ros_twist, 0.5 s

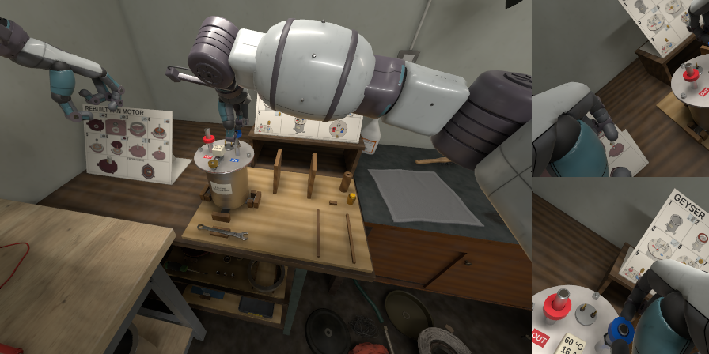R 732 198 293, 0 1 -100, 100 -2 0, 15, tips 24 33 133, 26 82 135, 9 56 78. L 629 511 371, 0 1 -100, -98 20 0, 24, tips 24 -27 133, 25 -89 135, 9 -55 93. Base. Head 11 40. Camera 228 16 574, 76 14 -64, 19 -98 0

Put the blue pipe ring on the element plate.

right_twist: {linear: {x: 0.000, y: 0.000, z: -0.024}, angular: {x: 0.00, y: 0.00, z: 0.00}}
right_gripper: {position: 0.000}
right_thumb: {thumb_x: 0.000, thumb_y: 0.000, thumb_z: 0.000}
right_index: {index_x: 0.000, index_y: 0.000, index_z: 0.000}
right_middle: {middle_x: 0.000, middle_y: 0.000, middle_z: 0.000}
left_twist: {linear: {x: 0.000, y: 0.000, z: 0.000}, angular: {x: 0.00, y: 0.00, z: 0.00}}
left_gripper: {position: 0.024}
left_thumb: {thumb_x: 0.000, thumb_y: 0.000, thumb_z: 0.000}
left_index: {index_x: 0.000, index_y: 0.000, index_z: 0.000}
left_middle: {middle_x: 0.000, middle_y: 0.000, middle_z: 0.000}
cmd_vel: {linear: {x: 0.000, y: 0.000}, angular: {z: 0.000}}
head: {pan: 0.00, tilt: 0.00}
